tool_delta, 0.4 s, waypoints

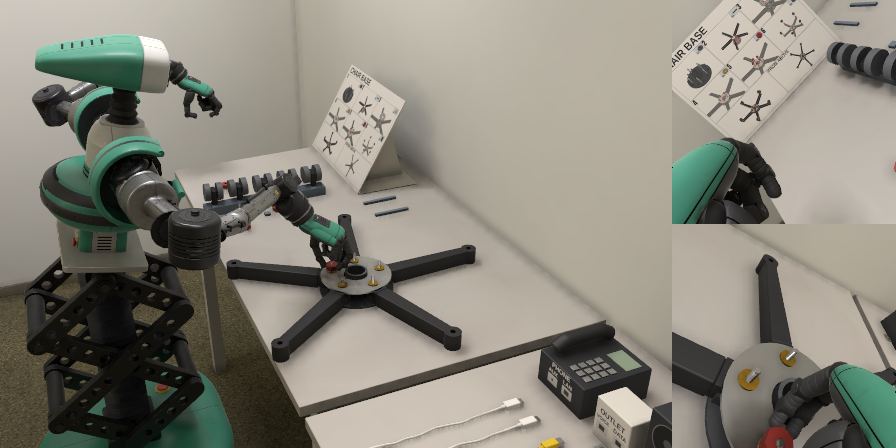R -38 892 1518, 1 100 2, 99 -1 -10, 21, tips 15 30 124, 24 66 125, 5 66 124, -10 40 59, -21 40 53. L -425 770 2196, 1 100 1, -99 1 -12, 21, tips 17 -22 107, 17 -72 108, 7 -44 75, -9 -40 66, -22 -39 60. Base. Camera 954, -1 46 89, 100 3 0

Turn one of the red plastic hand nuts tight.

R498502501498500600485t502521493i498491497m500491496r499502497l500501499 L500500501t499499500i500501500m499500500r500501500l500500499 B500500500
